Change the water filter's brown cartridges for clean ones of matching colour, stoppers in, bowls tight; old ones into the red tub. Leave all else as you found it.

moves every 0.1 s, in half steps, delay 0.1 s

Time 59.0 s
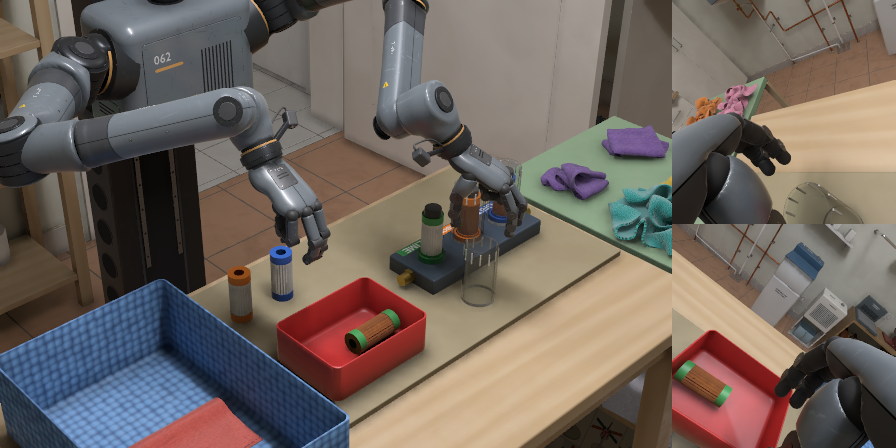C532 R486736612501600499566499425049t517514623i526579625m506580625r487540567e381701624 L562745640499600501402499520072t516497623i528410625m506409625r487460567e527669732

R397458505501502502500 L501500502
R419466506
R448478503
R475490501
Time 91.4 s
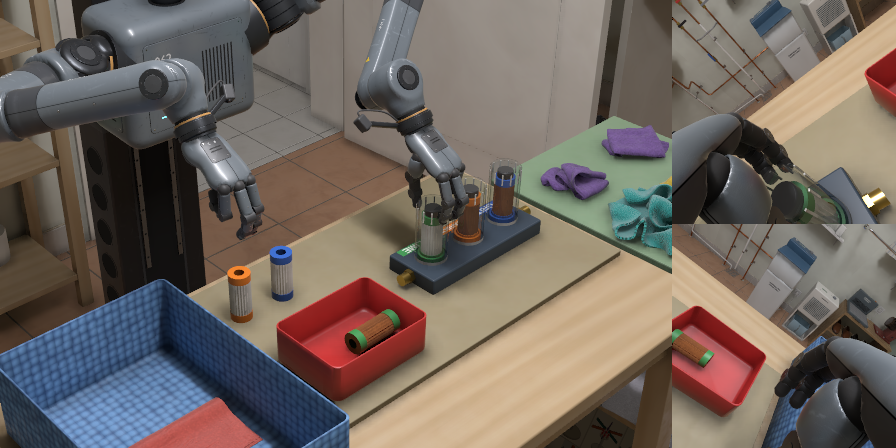C532 R462725613500600500565500424049t517514623i526579625m506580625r487540567e357693631 L542750660500600500436500577049t516486624i526421625m506420625r487459558e534665761

L501498502499570503500
L501498502501566502500
L500498500500562500500e505508502
L502498499500560500500e517536504
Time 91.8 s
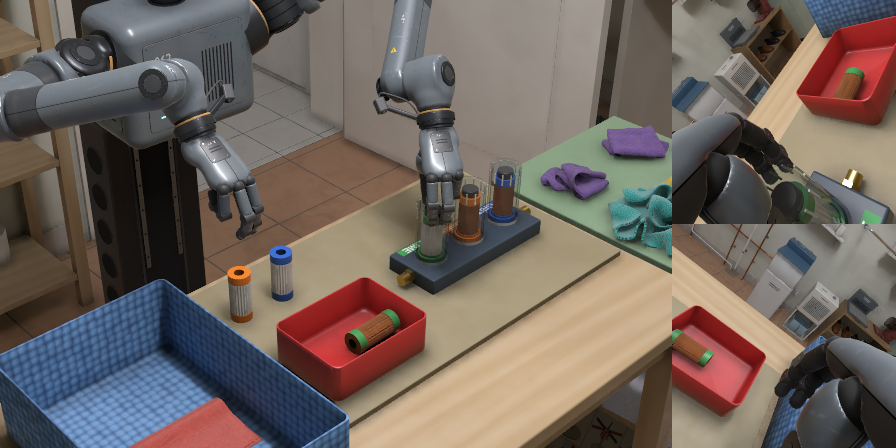C532 R461725613500600500565500424049t517514623i526579625m506580625r487540567e357693631 L542750660500600500486500599049t516486624i526421625m506421625r487458557e535667767

L502498499500560500500e524556506
L502496499500568500500e526570496
L502496499500580500500e525580482
L502496499500586500500
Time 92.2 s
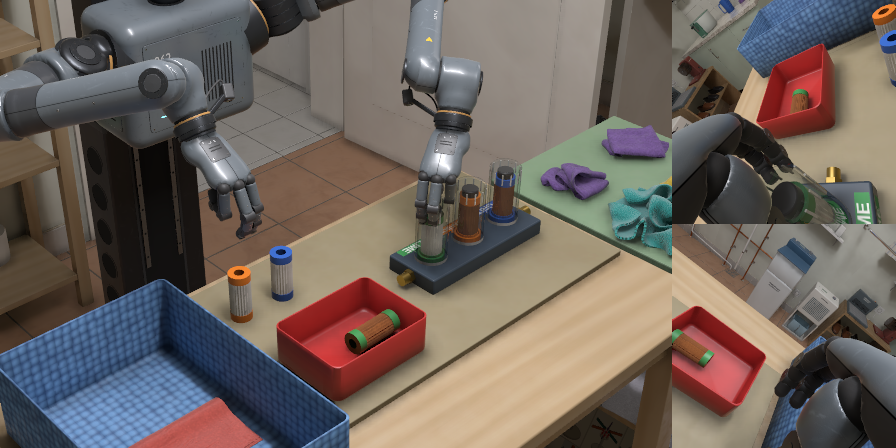C532 R461725613500600500565500424049t517514623i526579625m506580625r487540567e357693631 L542750660500600501527500596049t516487624i526421625m506421625r487458557e540678767

L502496499500580500500
L499496498500570500500
L499496498500554500500
L499496498500544500500
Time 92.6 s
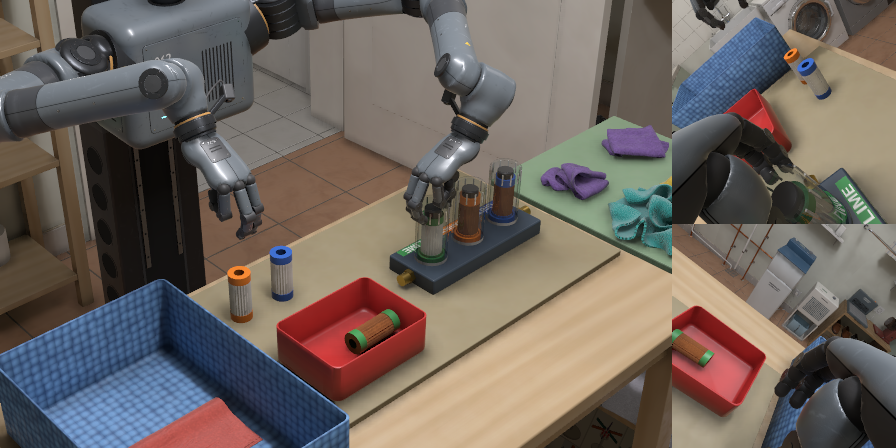C532 R462725613500600500565500424049t517514623i526579625m506580625r487540567e357693631 L542750660500600500579500561049t517487624i526421625m506421625r487458557e542689758

L499496498500538500500
L499496498500536500500
L499496498500538500500
L499496498502538499500
